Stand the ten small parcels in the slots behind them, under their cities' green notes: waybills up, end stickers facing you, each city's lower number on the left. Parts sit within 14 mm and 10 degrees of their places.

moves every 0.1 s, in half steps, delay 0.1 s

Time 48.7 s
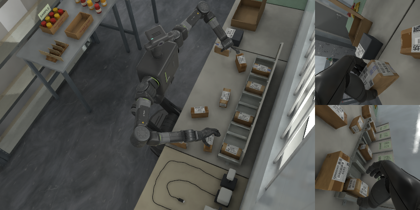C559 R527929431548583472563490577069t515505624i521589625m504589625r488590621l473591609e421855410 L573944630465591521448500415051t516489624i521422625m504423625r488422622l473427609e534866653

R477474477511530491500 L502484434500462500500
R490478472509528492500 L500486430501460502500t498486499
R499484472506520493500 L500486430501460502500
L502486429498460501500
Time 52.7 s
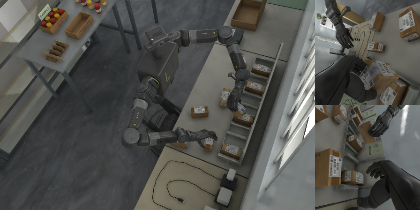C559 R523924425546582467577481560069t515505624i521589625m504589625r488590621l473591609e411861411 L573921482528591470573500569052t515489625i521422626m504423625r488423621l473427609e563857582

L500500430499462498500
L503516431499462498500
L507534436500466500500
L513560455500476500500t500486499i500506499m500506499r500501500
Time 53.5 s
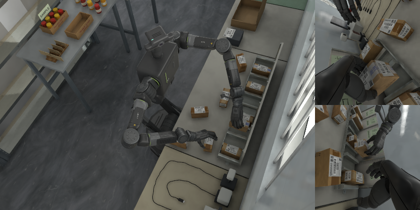C559 R523924425546582467577481561069t515505624i521589625m504589625r488590621l473591609e412861411 L577938461536591482544500590052t515489625i521422626m504423625r488422621l473427609e557861559

hold
L499496503
hold
hold
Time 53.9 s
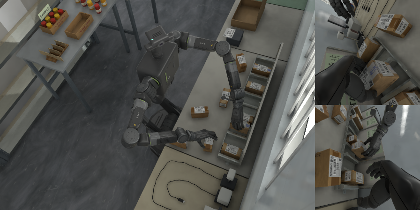C559 R523924425546582467577481561069t515505624i521589625m504589625r488590621l473591609e411861411 L577940461537591482544500590052t515489625i521422626m504423625r488422621l473427609e557862559

hold
R500498504
R501498508 L501498506
R501496508
L500496504
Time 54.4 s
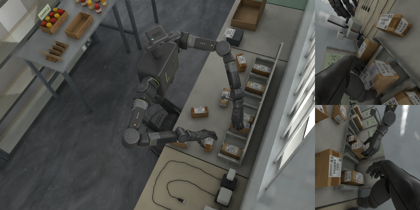C559 R523924425546582467577481560069t515505624i521589625m504589625r488590621l473591609e412861411 L577940461537591482544500590052t515489625i521422626m504423625r488422621l473427609e557863560

hold
hold
L503516497500502500500
L506536493500504500500
L504550494
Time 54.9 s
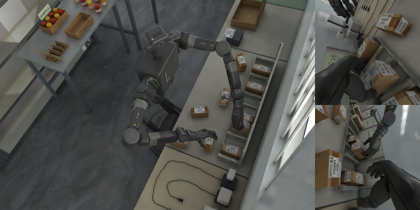C559 R523924425546582467577481560069t515505624i521589625m504589625r488590621l473591609e412861411 L578944460536591482545500589052t515489625i521422626m504423626r488422621l473427609e557867558

L502550499t500489499i500505499m500505499
L498542501t500496500i500502500m500502500r500501500
L499530503t500501500i500499500m500499500r500499500l500499500
L499512503t500501500i500499500r500498500l500498500
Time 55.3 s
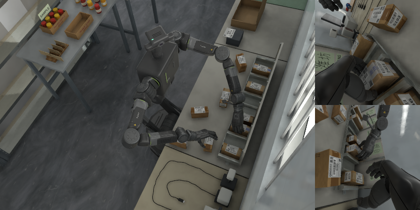C559 R523924425546582467577481561069t515505624i521589625m504589625r488590621l473591609e412861411 L578953460536591482546500589053t516490625i521422626m504422626r488422621l473427609e555875557

Lt499502500i500498500m500498500r500497500l500497500
Lt500502500i500497500m500497500r500497500l500497500
L500498504t500505500i500493500m500493500r500493500l500493500
Lt500504500i500493500m500492500r500493500l500487500
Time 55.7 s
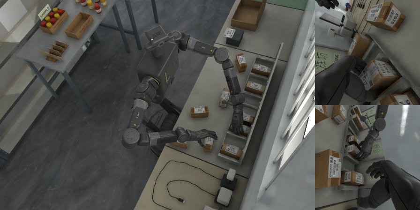C559 R523924425546582467577481561069t515505624i521589625m504589625r488590621l473591609e412861411 L578954460536591482546500589060t515493625i521418626m504418626r488418621l473422609e555875557

L500494504t500501500
L495472504r499497500
L491446508l500498500
L478422514501502502500t500499500
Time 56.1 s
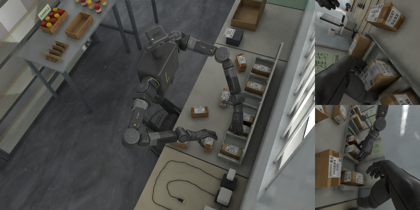C559 R523924425546582467577481561069t515505624i521589625m504589625r488590621l473591609e412861411 L578951460536591481546500589067t515495625i521413626m504412626r488412621l472411609e556871558

L463416520502508504500
L456434525506518504500
L459462526511530506500t500501500i500498500m500499500r500499500l500497499
L465482526514536507500
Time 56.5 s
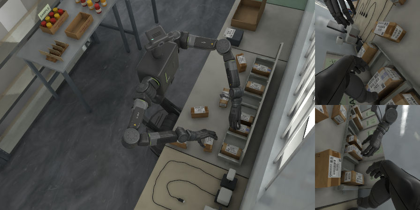C559 R523924425546582467577481561069t515505624i521589625m504589625r488590621l473591609e412861411 L570936465532593481556497583067t515494625i521412626m504412626r487412621l473411609e559860563

L468490522513538510500i500499500
L472494521510538509500
L474496520510538509500
L473498523510538509500
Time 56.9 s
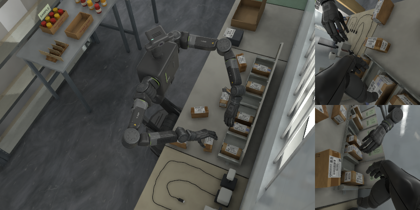C559 R523924425546582467577481560069t515505624i521589625m504589625r488590621l473591609e412861411 L564935468523596482574495567068t515495625i521411626m504412626r487411621l473409609e559865563

L472498521508538509500
L474498520506538508500
L474498520506538508500
L474498520506538508500
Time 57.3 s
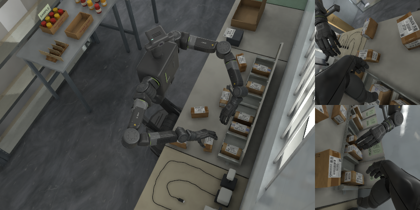C559 R523924425546582467577481560069t515505624i521589625m504589625r488590621l473591609e412861411 L558935472512598482590497544068t515495625i521411626m504412626r487411621l473409609e557869560

L474498520503538507500
L474498520503538507500
L472498521503538507500
L472498521501540508500
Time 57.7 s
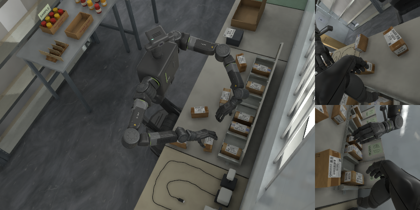C559 R523924425546582467577481560069t515505624i521589625m504589625r488590621l473591609e412861411 L553935476501599483598501517068t515495625i521411626m504412626r487411621l473409609e555871556

L474498520500540509500
L474498520500538509500
L474498520499538507500
L472498521497538508500
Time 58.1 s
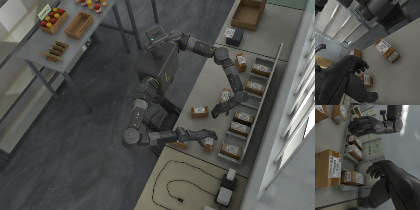C559 R523924425546582467577481560069t515505624i521589625m504589625r488590621l473591609e412861411 L547935480491598484599508489068t515495625i521411626m504412626r487411621l473409609e553873552

L473500523495538509500
L475500522495538509500
L474498520495538509500
L474498520493538509500e491516489
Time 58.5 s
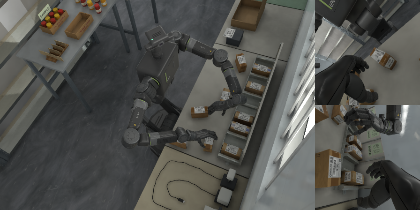C559 R523924425546582467577481561069t515505624i521589625m504589625r488590621l473591609e412861411 L541935484480597484592513462068t515495625i521411626m504411626r487411621l473409609e551874549

L474498520491538508500e494520496
L472498521491538508500
L472498521491538508500
L472500521489536509500
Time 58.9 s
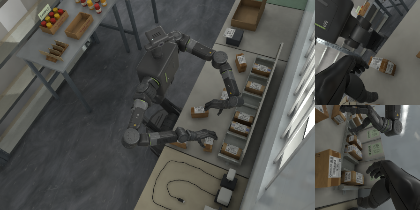C559 R523924425546582467577481561069t515505624i521589625m504589625r488590621l473591609e412861411 L535935487470594485577515438068t515495625i521411626m504411626r487411621l473409609e551877549

L474500520489536509500
L475498522487536510500
L472498521486536508500e502494499
L474500520484536509500e502492506
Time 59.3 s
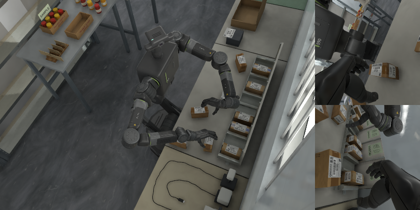C559 R523924425546582467577481560069t515505624i521589625m504589625r488590621l473591609e412861411 L530935491460590486557513419068t515495625i521411626m504411626r487411621l473409609e551878549

L474500520484534509500
L475498522484534509500
L474498520484532509500
L479498516486526508500
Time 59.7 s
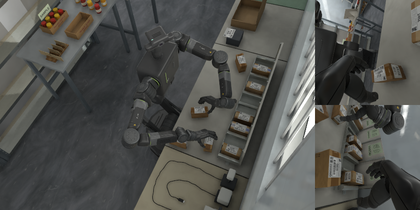C559 R523924425546582467577481560069t515505624i521589625m504589625r488590621l473591609e412861411 L524935495451586487534505406068t515495625i521411626m504411626r487411621l473409609e552877551

L486498513490518507500
L492498508494510502500
hold
hold
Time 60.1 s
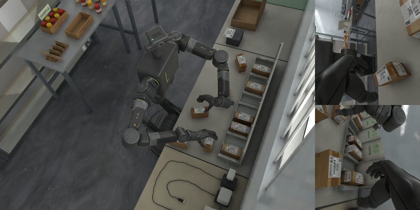C559 R523924425546582467577481561069t515505624i521589625m504589625r488590621l473591609e412861411 L521935497447584488523500403068t515495625i521411626m504411626r487411621l473409609e552878552

hold
B500503495
B499513481
B498526463
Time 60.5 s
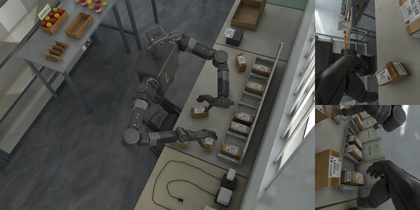C559 R521924424546582466579480559069t515505624i521589625m504589625r488590621l473591609e410861414 L521935496446584489521501402068t515495625i521411626m504411626r487411621l473409609e553878552

L500498511498500501500 B497536449
R503494516 B497539445
B497535450
B498525464
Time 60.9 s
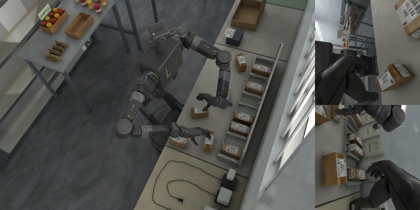C559 R509923433540582459587481546069t515505624i521589625m504589625r488590621l473591609e397861437 L520935504445583497506500400068t515495625i521411626m504411626r487411621l473409609e560878551

B499511483
hold
hold
hold
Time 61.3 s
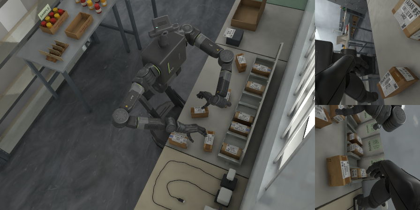C559 R507924432539582458588481543069t515505624i521589625m504589625r488590621l473591609e395861441 L519935503445583499503500400068t515495625i521411626m504411626r487411621l473409609e561878550

hold
hold
hold
hold
